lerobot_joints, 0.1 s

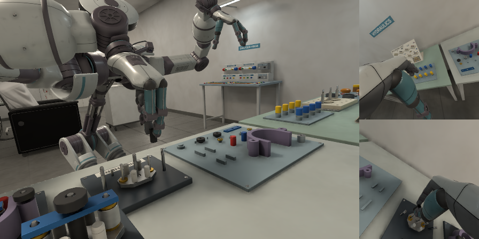R joints 147 74 -106 132 -117 83 -100, 632 -336 123, 1 1 -100, 93 -37 1, 2, tips 21 42 153, 24 73 155, 9 56 79. L joints 123 79 -44 126 90 -101 44, 539 380 347, 0 0 -100, -100 0 0, 119, tips 22 14 152, 30 -130 154, 6 -130 154. Torso joints 334. Camera 941 -677 241, -55 80 -23, 83 55 -7
{"right_j1.pos": 147.3, "right_j2.pos": 74.4, "right_j3.pos": -105.5, "right_j4.pos": 131.7, "right_j5.pos": -117.3, "right_j6.pos": 83.4, "right_j7.pos": -100.0, "right_grip.pos": 1, "right_thumb_x.pos": 21.3, "right_thumb_y.pos": 42.1, "right_thumb_z.pos": 153.1, "right_index_x.pos": 24.0, "right_index_y.pos": 72.9, "right_index_z.pos": 154.7, "right_middle_x.pos": 8.9, "right_middle_y.pos": 55.5, "right_middle_z.pos": 78.9, "left_j1.pos": 123.2, "left_j2.pos": 78.7, "left_j3.pos": -43.8, "left_j4.pos": 125.5, "left_j5.pos": 89.8, "left_j6.pos": -101.5, "left_j7.pos": 44.0, "left_grip.pos": 100, "left_thumb_x.pos": 21.5, "left_thumb_y.pos": 13.6, "left_thumb_z.pos": 151.9, "left_index_x.pos": 29.9, "left_index_y.pos": -129.6, "left_index_z.pos": 153.6, "left_middle_x.pos": 5.8, "left_middle_y.pos": -130.1, "left_middle_z.pos": 154.5, "t1.pos": 334.4}

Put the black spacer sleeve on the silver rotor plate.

{"right_j1.pos": 148.6, "right_j2.pos": 79.0, "right_j3.pos": -105.8, "right_j4.pos": 132.8, "right_j5.pos": -116.8, "right_j6.pos": 84.5, "right_j7.pos": -103.0, "right_grip.pos": 0, "right_thumb_x.pos": 22.4, "right_thumb_y.pos": 51.1, "right_thumb_z.pos": 150.8, "right_index_x.pos": 24.9, "right_index_y.pos": 64.2, "right_index_z.pos": 151.9, "right_middle_x.pos": 8.9, "right_middle_y.pos": 55.5, "right_middle_z.pos": 78.7, "left_j1.pos": 123.2, "left_j2.pos": 78.6, "left_j3.pos": -43.9, "left_j4.pos": 125.4, "left_j5.pos": 89.7, "left_j6.pos": -101.6, "left_j7.pos": 43.8, "left_grip.pos": 100, "left_thumb_x.pos": 21.5, "left_thumb_y.pos": 13.6, "left_thumb_z.pos": 151.9, "left_index_x.pos": 29.9, "left_index_y.pos": -129.6, "left_index_z.pos": 153.6, "left_middle_x.pos": 5.8, "left_middle_y.pos": -130.1, "left_middle_z.pos": 154.5, "t1.pos": 333.9}
